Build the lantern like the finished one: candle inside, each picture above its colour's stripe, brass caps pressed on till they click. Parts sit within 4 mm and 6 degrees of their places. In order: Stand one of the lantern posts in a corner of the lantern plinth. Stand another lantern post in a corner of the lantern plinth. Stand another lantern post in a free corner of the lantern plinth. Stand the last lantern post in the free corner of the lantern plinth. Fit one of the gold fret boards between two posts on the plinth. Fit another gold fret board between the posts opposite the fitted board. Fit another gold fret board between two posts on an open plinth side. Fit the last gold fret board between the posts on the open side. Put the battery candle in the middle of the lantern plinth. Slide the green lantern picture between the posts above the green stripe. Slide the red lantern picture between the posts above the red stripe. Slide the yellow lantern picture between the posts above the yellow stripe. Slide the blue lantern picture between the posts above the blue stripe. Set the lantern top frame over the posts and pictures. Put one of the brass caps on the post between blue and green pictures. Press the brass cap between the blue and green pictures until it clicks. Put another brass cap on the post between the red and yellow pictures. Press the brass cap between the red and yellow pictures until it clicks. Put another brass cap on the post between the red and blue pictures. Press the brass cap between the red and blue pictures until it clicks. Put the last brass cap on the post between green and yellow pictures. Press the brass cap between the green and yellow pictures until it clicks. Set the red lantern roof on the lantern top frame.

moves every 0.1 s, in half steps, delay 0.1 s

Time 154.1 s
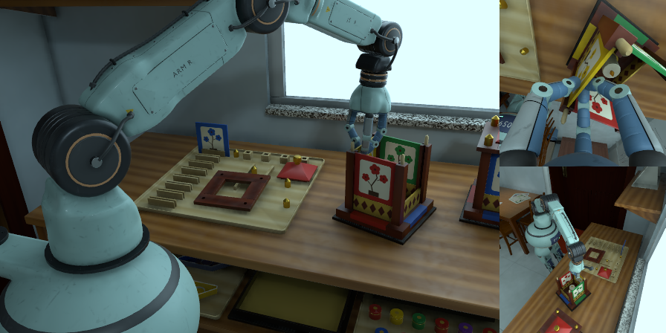C527 R560622505489599492574502433005t500487647i508506646m493506646e500530464

Rt500488499i510505500m489505500
Rt500494500
hold
hold
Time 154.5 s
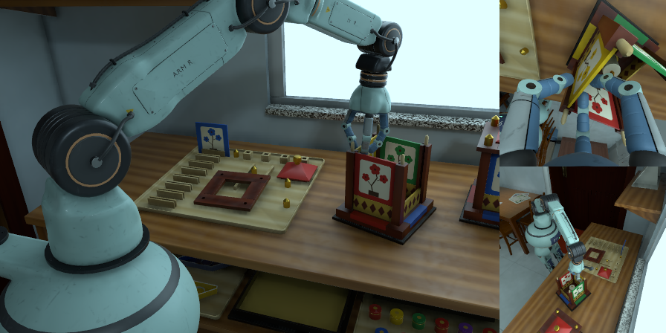C527 R560623505489599492574502433025t500477646i517510646m483510646e500530464

Rt500501500
Ri501500500
hold
R500484500
R500460500
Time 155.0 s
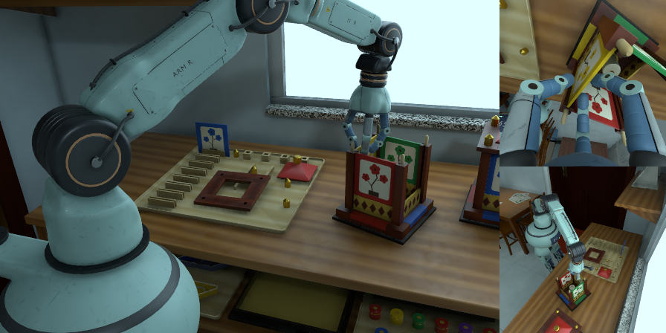C527 R560623505489599492574502433026t500478647i518511646m482511646e500530464

R489450510500494498500
R467458525499478496500
R446476543499464496500
R435502554499454494500
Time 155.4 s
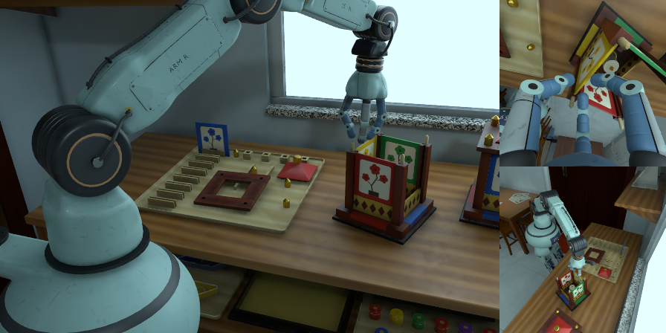C527 R556613509492599491581501441027t500478647i518511646m482511646e493523465

R429518565499448492500
R428520570501448492500
R426520574503448493500
R427520576503448493500
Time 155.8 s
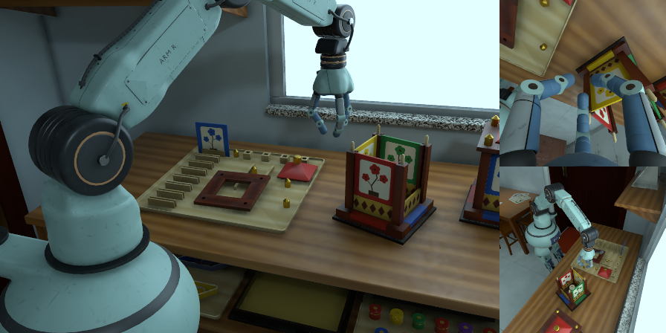C527 R543616521500599489596496471027t500478647i518511646m482511646e485519471

R426520582503448493500
R424520586503448493500
R421520589505448495500
R419520589505450495500
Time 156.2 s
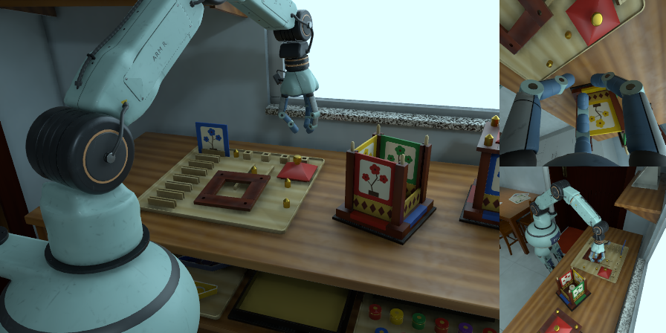C527 R526620538509599493599492510027t500478647i518511646m482511646e476519478

R415518592505448495500
R412518596507448495500
R408518597508448497500
R404518598508448497500
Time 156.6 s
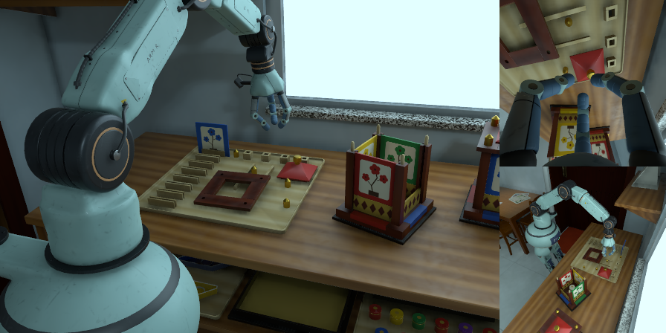C527 R508624559514599501587487547027t500478647i518511646m482511646e466523487

R398518601508448497500
R396518601508448499500
R399516594508450501500
R405514583508456501500
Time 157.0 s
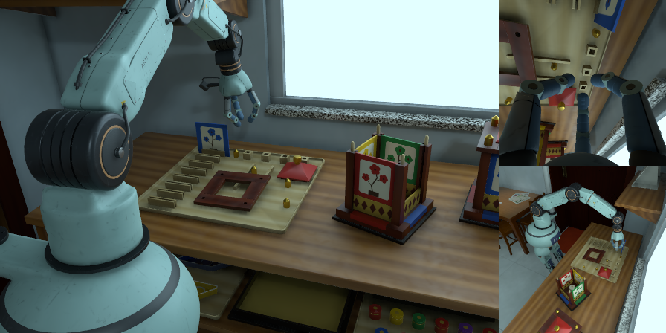C527 R486628580513598511563483576027t500478647i518511646m482511646e456532496

R421512567506464499500
R444508545504476501500
R468504527504486501500
R488502512
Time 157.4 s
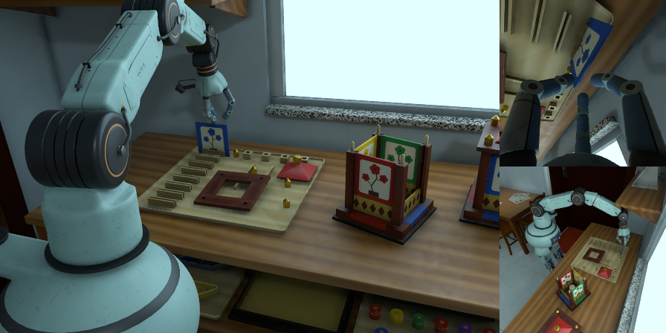C527 R468631595509598518540480589027t500478647i518511646m482511646e448542502

hold
hold
hold
hold
R498506498500498500500
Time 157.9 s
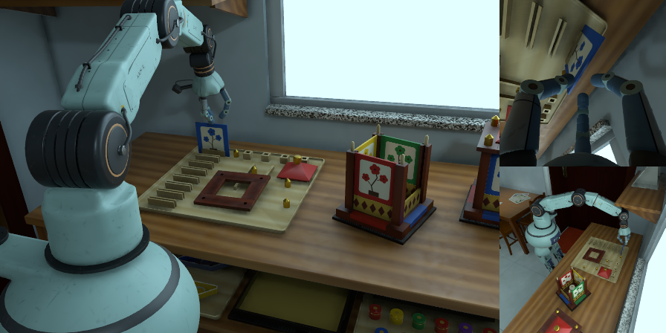C527 R467631596508598520538479590027t500478647i518511646m482511646e448543502

R498514498
R498526500
R500532500
R500528500
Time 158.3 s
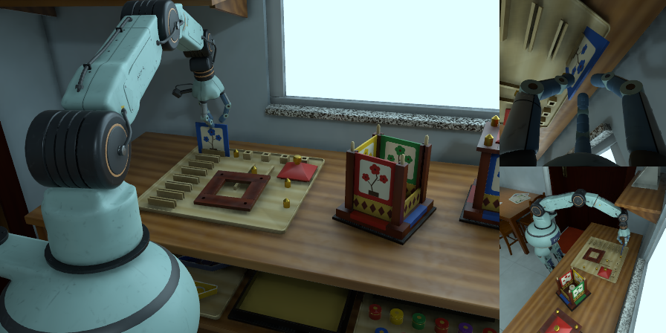C527 R466635596508598519537479590027t500478647i518511646m482511646e448544503

R500520500
hold
R500504500
hold
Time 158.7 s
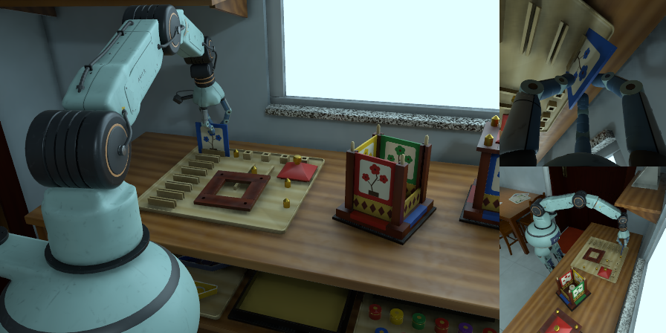C527 R466639596508598520537479590027t500478647i518511646m482511646e448547503

hold
Rt500505500i497498500m503498500
hold
Rt500505500i497498500m504498500
Rt500505500i497498500m504498500
Rt500505500i497498500m504498500
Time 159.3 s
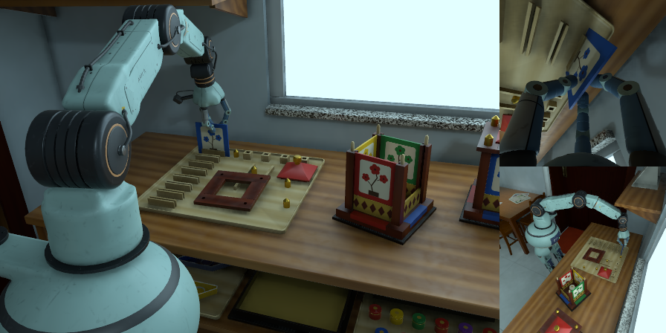C527 R466639596508598520537479590018t500484647i516509646m485509646e448547503

Rt500505500i497498500m504497500
Rt500505500i496498500m504497500
Rt500505500i496498500m504497500
Rt500500499i496498500m504497500
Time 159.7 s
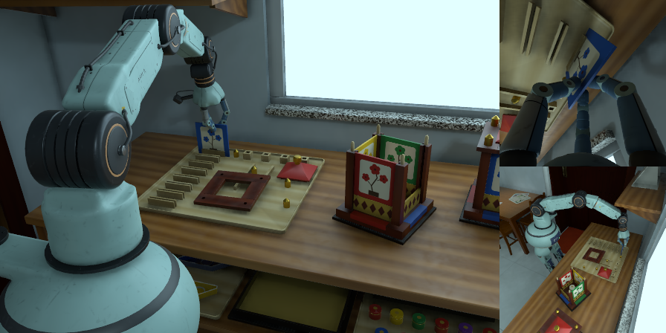C527 R466639596508598520537479590009t500489647i512507647m489507647e448547503

Rt500499499i496497500m505496499
Ri495497500m506496499
Ri495497500m506496499
Ri495497500
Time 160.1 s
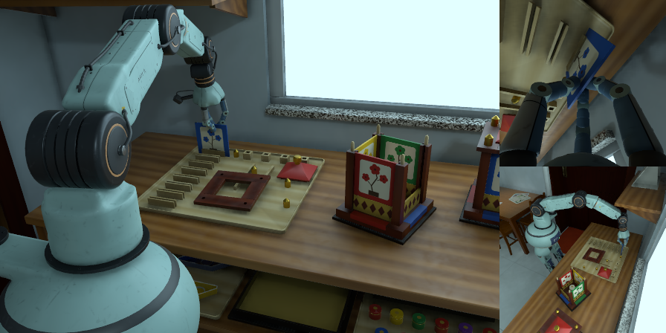C527 R466639596508598520537479590005t500487647i508505647m493505647e448547503

Rt500504498i496497497m504497497
Rt500509496i490494493m510493493
Rt500513493i485491488m516490488
R500486500t500513493i484491488m516490488
R500464500t500513493i484491489m516490488
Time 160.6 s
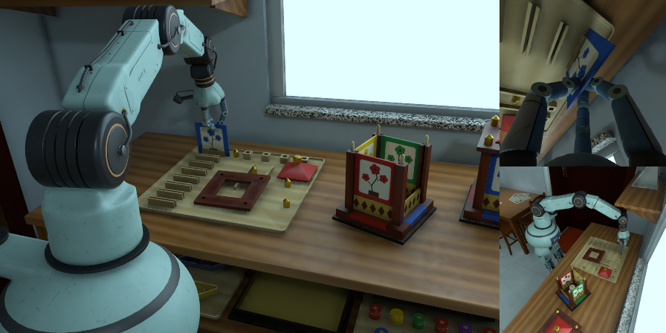C527 R466639596508598519537479590001t500488646i506504646m495504647e448547503

R509444493506502499500
R523432478515508494500
R544428457523518490500
R565436433529528492500
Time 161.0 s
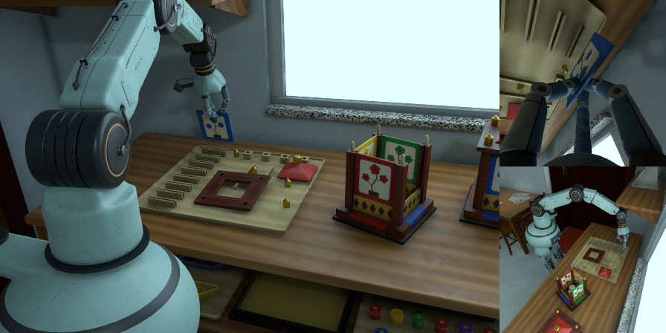C527 R470626593512596527540471587000t500489646i506504646m495503646e448535499

R585446418513534508500
R596458415484536541500
R597464418470536543500
R587466422469536509500
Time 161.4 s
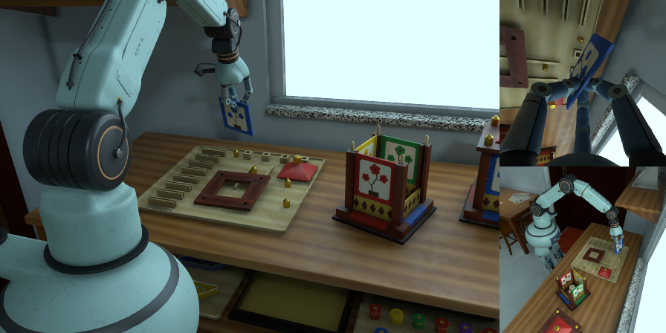C527 R489615576505597525565477573000t500489646i506504646m495503646e456518487

R580464417474538488500
R580464413483540493500
R584464414492540501500
R588466414494538503500
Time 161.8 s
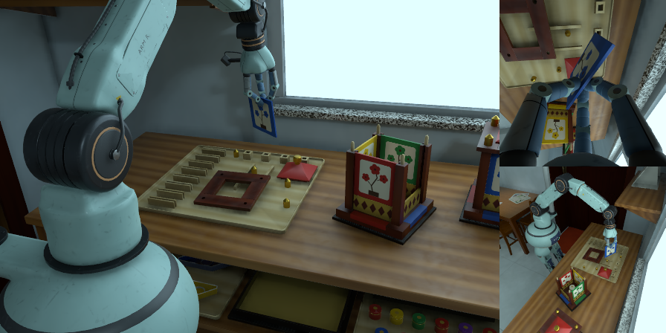C527 R510606556512599508585486551000t500489646i506504646m495503646e465512479

R584466416496538503500
R578464417497540505500
R578464417497540505500
R579464419499540504500
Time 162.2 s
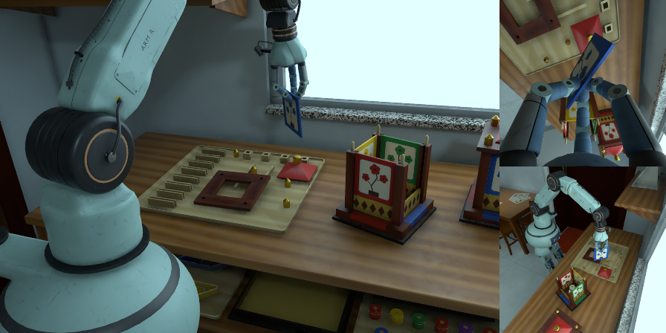C527 R525600540511599503595489528000t500489646i506504646m495503646e470509472

R577464421499538504500
R577464421499538504500
R575464424498538502500
R577464423499540504500
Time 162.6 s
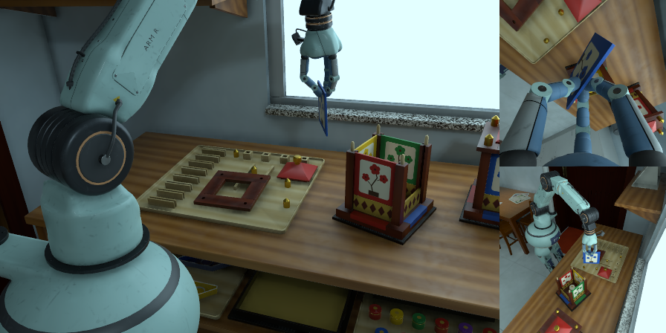C527 R542592523508600500600492499000t500489646i506504646m495503646e477507464

R574464426499538504500
R574464428499538504500
R574464430501538504500
R576464430500540502500
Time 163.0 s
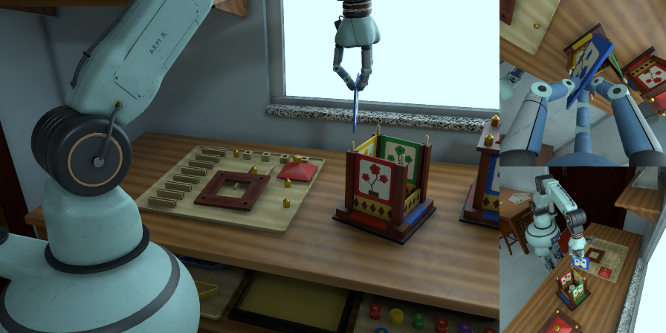C527 R559584507504600498595496470000t500489646i506504646m495503646e485508458

R576470430500540502500
R577478432501538504500
R572498439501536504500
R561526448502530502500
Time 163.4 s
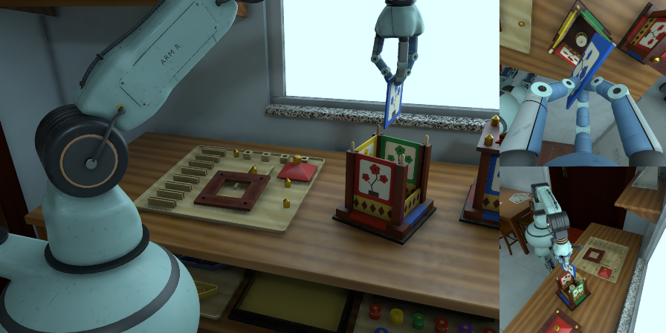C527 R575578492501600498583498444000t500489646i506504646m495503646e496516453

R541542465502522500500
R520542485500510500500
R505532495
hold
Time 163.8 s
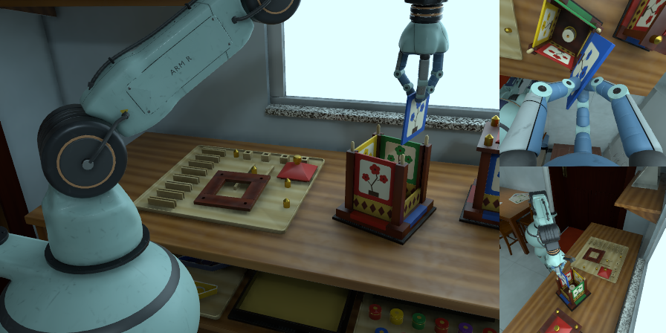C527 R583586486499600499574500433000t500489646i506504646m495503646e504524450

hold
hold
R500500500
R500502500500500498500
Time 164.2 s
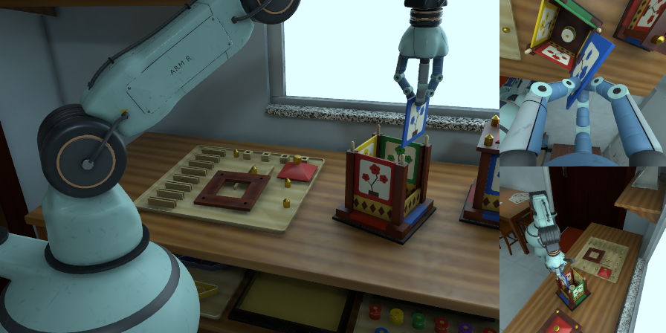C527 R583587485500600499575499433000t500489646i506504646m495503646e504524450

R500504498499500496500
R500510498499500494500
R500522498499500494500
R500526498
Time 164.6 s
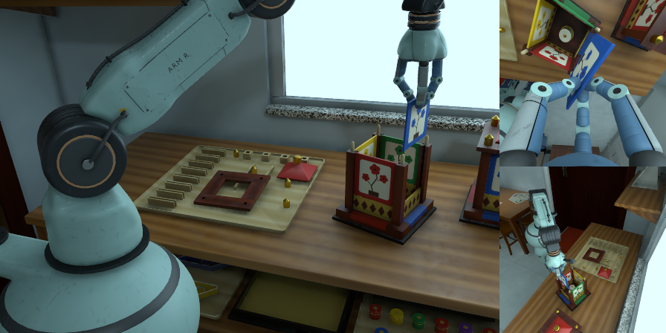C527 R583590485503600498574496433000t500489646i506504646m495503646e502521450

R500526498
R500522500
R500514500
R500508500
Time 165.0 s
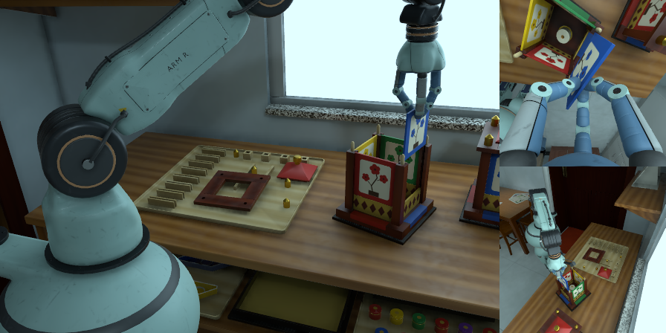C527 R583594485503600498575496433000t500489646i506504646m495503646e502521450

R500508500
R500506500
hold
R500500500
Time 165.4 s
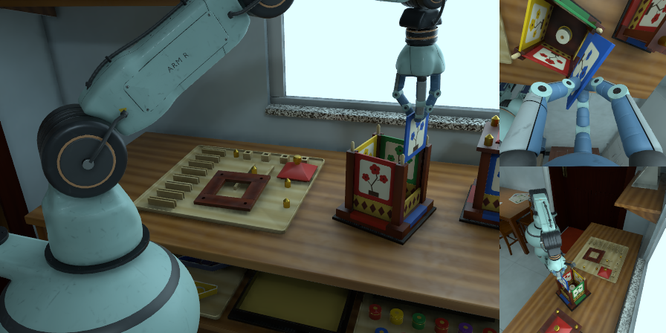C527 R583596485504600498575496433000t500489646i506504646m495503646e502521450

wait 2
R500528500
R500556500
R500572500
R500576500
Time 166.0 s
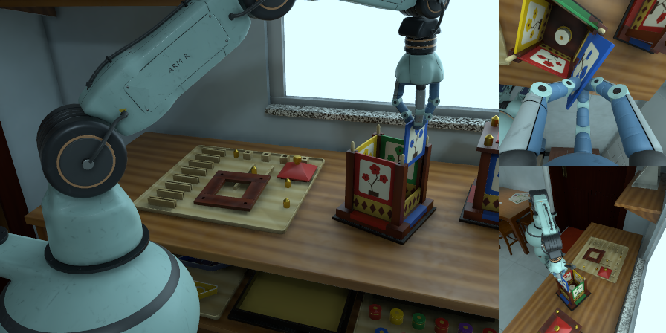C527 R583604485503600498575496433000t500489646i506504646m495503646e503524450

R498576500500500498500
R500570500
R500552500
R500534500
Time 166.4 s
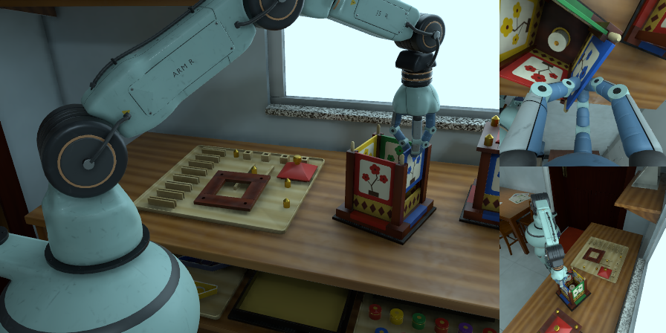C527 R583618485504600498575495433000t500489646i506504646m495503646e505527452

R498516500
R500504500
hold
hold
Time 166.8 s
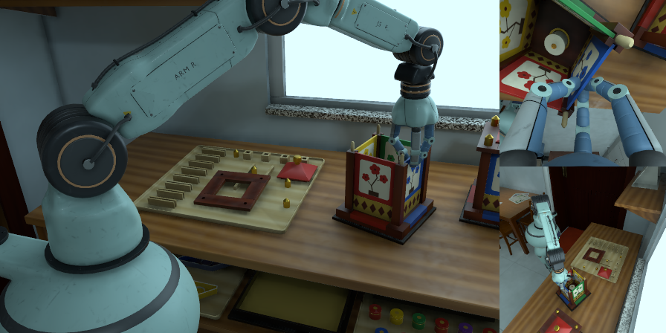C527 R583622485504600498575495433000t500489646i506504646m495503646e506529452

Rt500507497i492495495m508495495
Rt500501500i499500500m501500500
Rt500498500i502501500m498501500
Rt500496500i504502500m497502500
Rt500489500i510505500m489506500
Rt500475499i520511500m479511500
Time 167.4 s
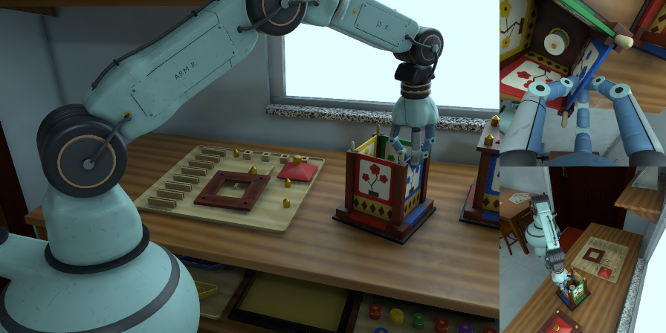C527 R583623485504600498575495433007t500485646i509505646m492505646e506529452

Rt500468500i529516500m470516500
Rt500478500i524514500m475514500
Ri516509500
hold
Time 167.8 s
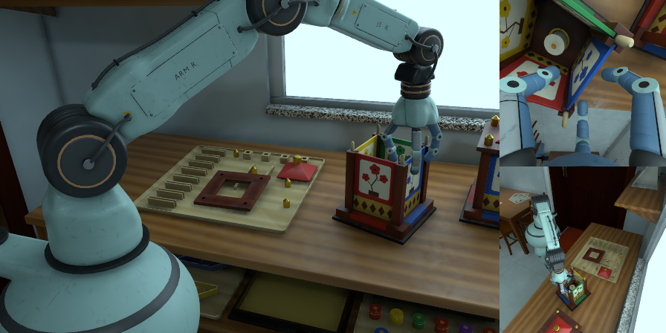C527 R583623485504600498575495433072t500454647i537521647m463522647e506529452

hold
hold
hold
hold
R500486500
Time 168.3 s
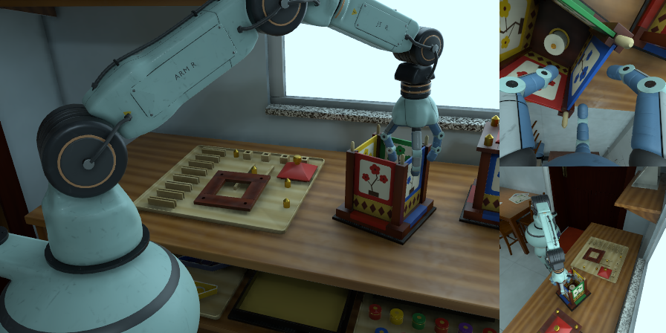C527 R583623485504600498575495433076t500454647i540523647m460523647e506529452

R500462500
R492438503
R481420507500498500500
R455432521500494500500
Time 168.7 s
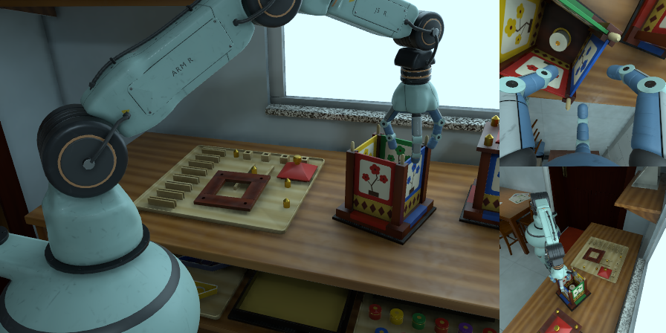C527 R582613485505600498575495434076t500454647i540523647m460523647e504525451

R423464538500490500500
R402500549502490500500
R398524550502490500500
R398538548502488500500
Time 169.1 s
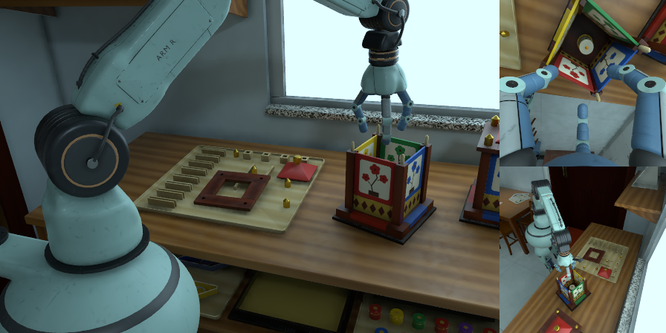C527 R562608495506600499580495440076t500454647i540523647m460523647e490510454

R402544547502488500500
R400544548502490502500
R400544548502490502500
R400544548502488500500
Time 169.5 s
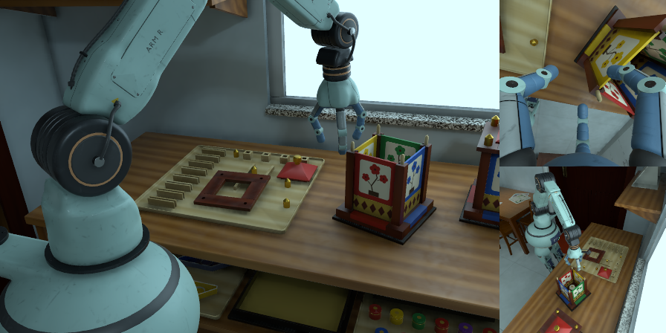C527 R543616504506600501584496446076t500454647i540523647m460523647e483506457

R400544548502488500500
R400544548502490500500
R402544549502490500500
R402546547502488502500
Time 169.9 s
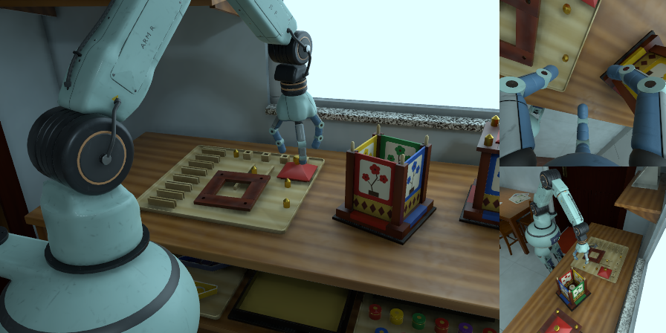C527 R521626514507600502588495453076t500454647i540523647m460523647e474505463

R402552547502488502500
R415556541502490500500
R428562535502492500500
R451558524
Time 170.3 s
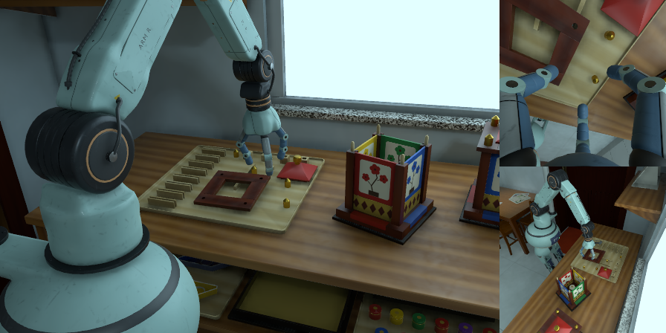C527 R500639524507600504592495461076t500454647i540523647m460523647e467509474

R474550512502498502500
R491534505
R498516500
hold
